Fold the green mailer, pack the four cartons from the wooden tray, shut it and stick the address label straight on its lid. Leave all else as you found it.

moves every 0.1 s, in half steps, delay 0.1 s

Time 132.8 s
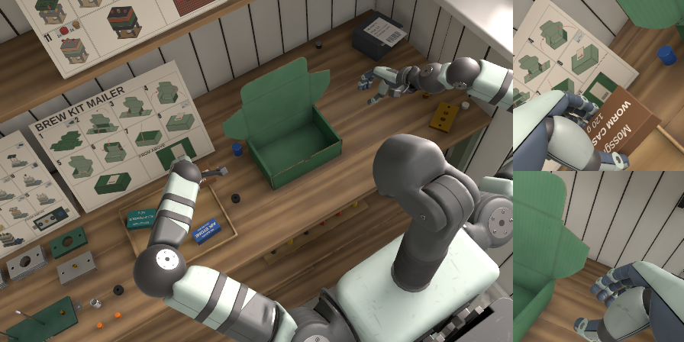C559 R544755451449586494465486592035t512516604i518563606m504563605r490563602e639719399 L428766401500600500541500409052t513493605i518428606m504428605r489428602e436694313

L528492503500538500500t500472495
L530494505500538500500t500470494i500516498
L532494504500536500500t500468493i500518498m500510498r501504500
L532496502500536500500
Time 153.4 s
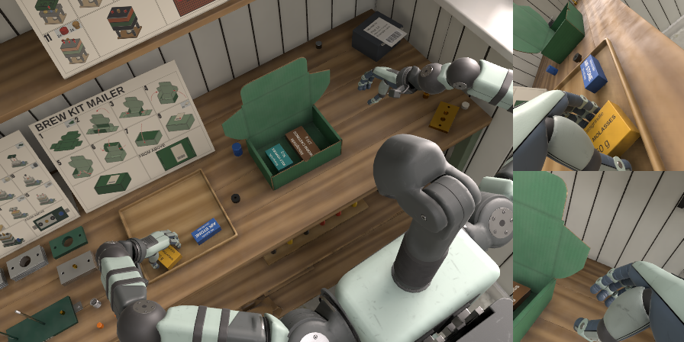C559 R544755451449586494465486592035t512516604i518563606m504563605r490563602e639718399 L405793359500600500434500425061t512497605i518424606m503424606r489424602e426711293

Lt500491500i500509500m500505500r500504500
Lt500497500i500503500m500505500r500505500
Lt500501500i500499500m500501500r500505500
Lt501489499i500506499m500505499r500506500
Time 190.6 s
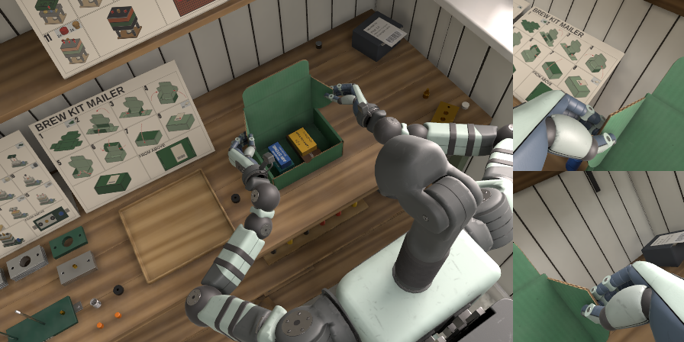C559 R518759456407518533534499594000t513533604i518545606m503544606r490544602e625753406 L464758426522518596597501477000t514467604i518454606m503455605r489456602e440766316

R485504483501520504500e433560503 L521504503504480499500e543494571
R486504487501516502500 L522502505504486501500e544498559
R487504491502514501500 L544494511505494503500e577550540
R487504491502514501500 L542492512504494501500e623612511
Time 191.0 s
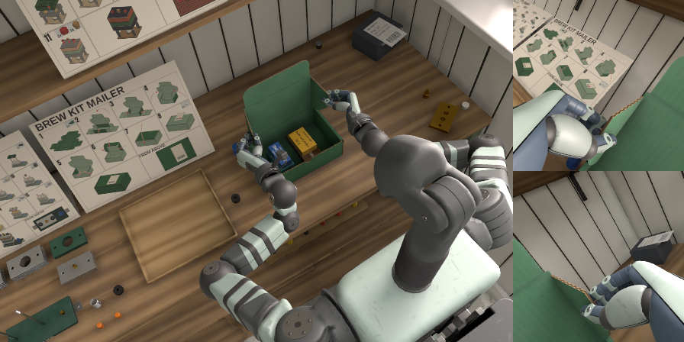C559 R516759453413515546547500588000t513532605i518545606m503545606r490544602e612764406 L468758427509515598600501490002t513468605i518453606m503454605r489456602e448764330

R479502485501510502500e424540495 L513504503502486499500e633610494
R472502478501508502500e419558476 L506508500500484500500e602558504
R475506482500508500500e431558466 L516504504500490500500e562516515
R482506488499504498500e461532479 L514502505
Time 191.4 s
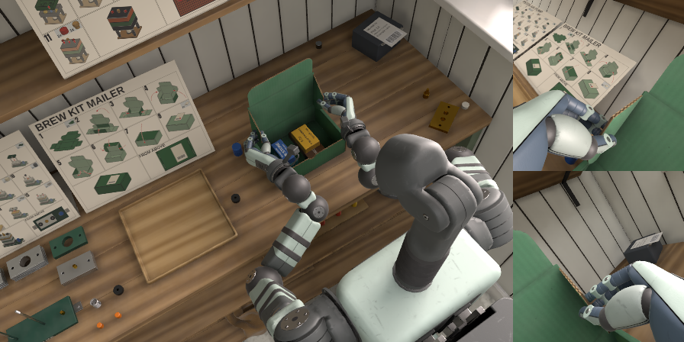C559 R514759451417513554555500584006t514530605i519547606m503548607r490544602e597774404 L471759428499514599600500501003t513468605i518452607m503453605r489455602e472783332

L507502504501500502500
hold
hold
hold
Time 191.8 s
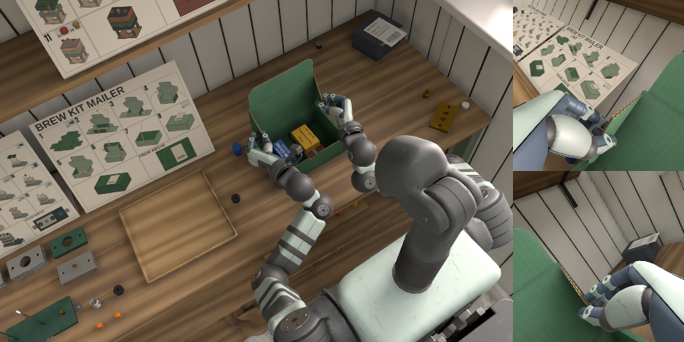C559 R513759451418513556556500583007t514529605i519547606m503549607r490544602e592778402 L471759428497513599600500503004t513469605i518452607m503453605r489455602e475783334

L510500506500494500500e532502510
Rt499511497m500492496 L515498509500486500500e565506518
L517498508500484500500e581506516
L514498507500484500500e575504511
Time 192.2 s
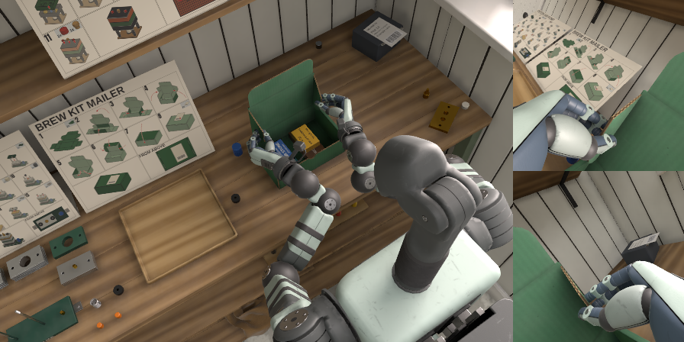C559 R513759451418513556556500583007t514529606i519547606m503548607r490544602e592778402 L472759429489513599599500511004t513468605i518452607m503452605r489455602e482784336

Le546500509
hold
hold
hold
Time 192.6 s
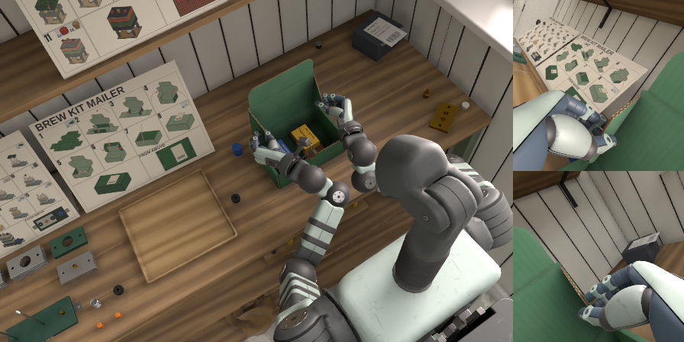C559 R513759451418513556556500583007t514529606i519547606m502548607r490544602e592778402 L473759429483514598598500517004t513468605i518452607m503452606r489455602e492785337

hold
R490502492 L504500501
R481502491t498511496 L495500497500500500500t499494498i499509497 B500498497
R465502486499494498500 L483498490 B499496493
R454502483499492498500 L471498483499498502500e486508487 B499493489
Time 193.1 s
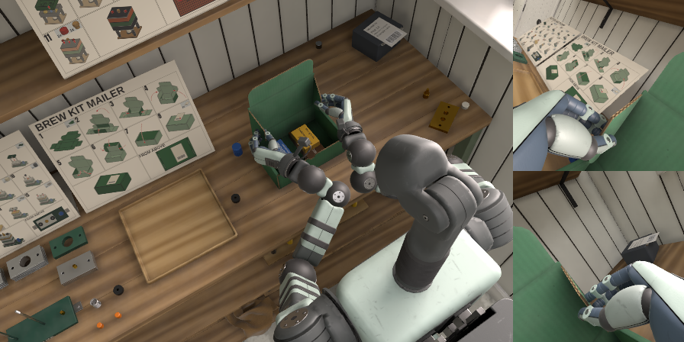C559 R513759451418513556557500582007t513528606i519548606m502548607r490544602e592778402 L472759429483513598598499518003t512468605i517452607m503453606r489455602e492785338

R443502478499490498500 L461498477499496502500e485512483 B499491485
R436502476499488498500 L456498472500494500500e481512482 B498489482
R433504474501488498500 L453500471500494500500e477512481 B498489481
R435502474501488498500 L456498472500496500500e477510481 B498489482
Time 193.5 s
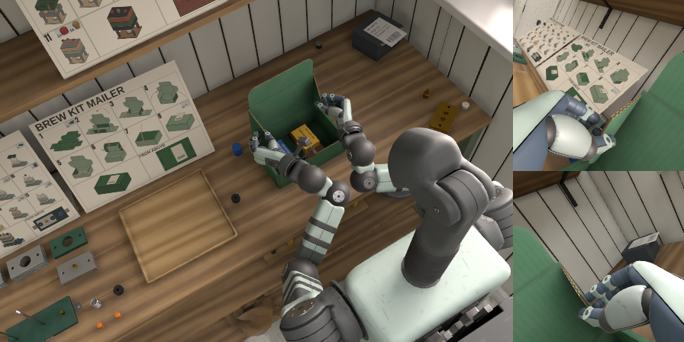C559 R513759451418514556556500583007t513528605i519547606m502548606r490544602e591779401 L472759429482514597598500518003t512468604i517452607m503453606r489455602e493787338

R441502478499490498500 L458498476500496500500e479508483 B498490484
R450502482499492498500 L468498481e482506488 B499492487
R465502484 L480498489501500502500 B500495491
R477502490499494498500 L491498496
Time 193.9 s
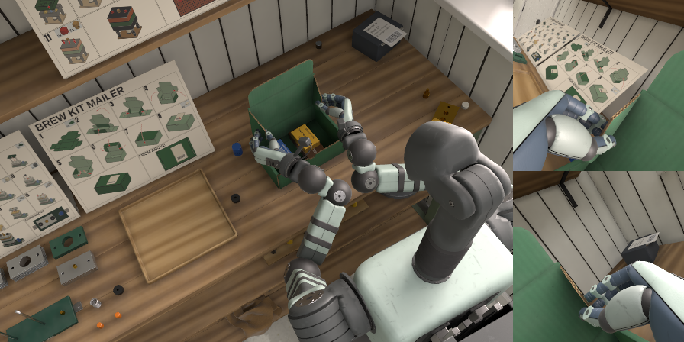C559 R513759451418513556556500583006t513529605i519547606m502548606r490544602e592779400 L473759429483514598598500517004t512469604i517451607m503452606r489455602e495789339

L500498500500502500500
Rt497510497i498492497
hold
hold
R495506489501488498500 L512502489e514508490
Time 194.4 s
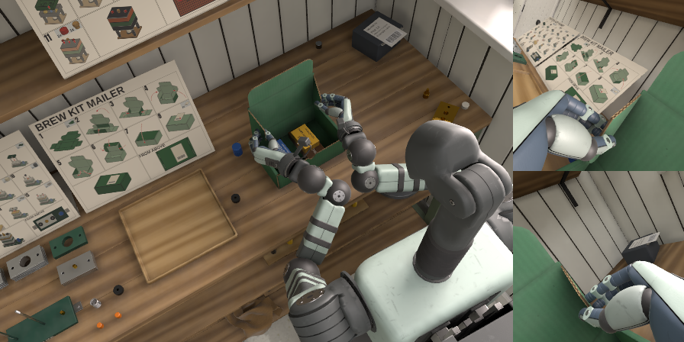C559 R513759451418513556556500583007t513528605i518547606m502548606r490544602e592779400 L472759429483514598598500517004t512468604i517452607m503452606r489455602e494789340

R500512484501480498500 L519506478t501495499i500509497e530518480
R507518478499482498500t499510497 L523512477e535520474
R506524474r500501500 L519518478e533520469
R501528473 L516522481e531518467
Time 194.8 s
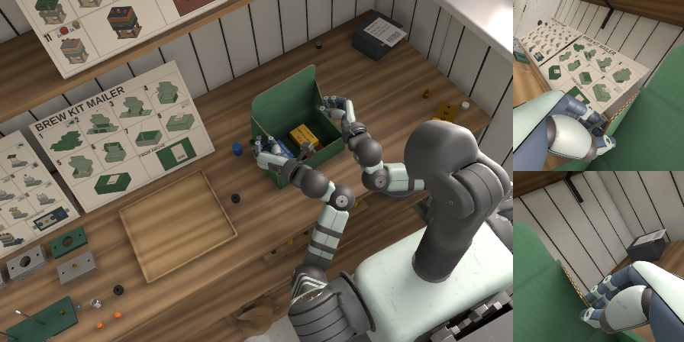C559 R514761449414514549549500587007t511528605i517548606m502548606r490544602e600779400 L475761425483514598598500518005t511469605i518451607m503452606r489455602e499792336

R501528473t501510498m501494498 L514526482t502494498
R500530475 L512528482
R501530481499498498500e509520479 L509528485500504500500e484512477
R510524491499504498500e503528470 L496522485500516500500
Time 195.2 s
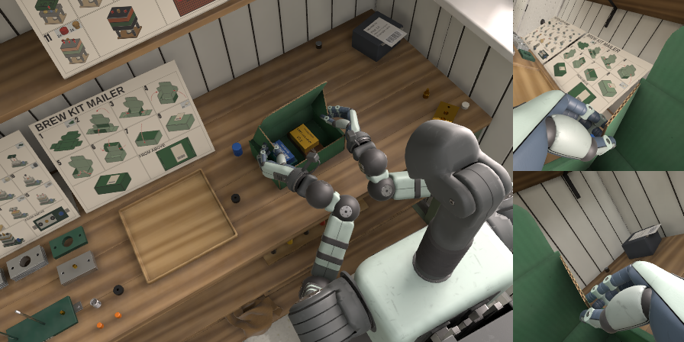C559 R516767445413514548548500588007t510528606i517548606m503547606r490545602e603782398 L477766421483513598598500517004t511469605i518451607m503453606r489456602e503796329

R516514500500508500500e499526471 L483514482498524501500
R510506499e499514482 L486506487498518499500
L497502495
Rt502508498i500494498 L504500499500502500500t502496499i499506498m500501500
